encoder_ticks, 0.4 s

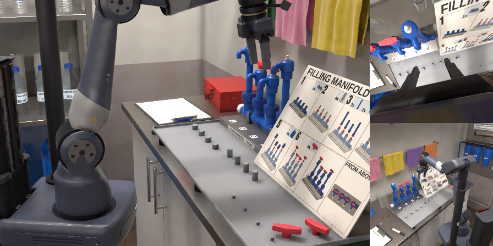R joints -24 22 54 0 93 -2, 503 200 317, 16 8 -98, 43 -90 0, 67. Torso joints 485. Base. Camera 473 -1126 580, -12 94 -31, 99 13 -1
1775,2303,2662,2053,3108,2031,67,485,0,0,2048

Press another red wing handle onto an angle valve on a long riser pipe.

1920,2254,2814,2094,2976,1851,67,485,0,0,2048
